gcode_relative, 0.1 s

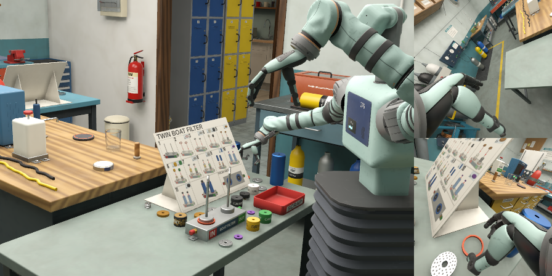R 299 -606 62, 8 43 -90, 98 -17 0, 41, tips 13 3 98, 13 76 99, 5 37 62. L 428 383 523, 0 0 -100, -100 0 0, 81, tips 13 10 103, 18 -89 104, 3 -90 105. Base. Camera 670 1437 722, -9 -96 -26, -100 8 4

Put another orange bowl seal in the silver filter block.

T1 G91 G1 X1.7 Y-1.0 Z-8.6 A0.0 B0.0 C-0.8 S41.1
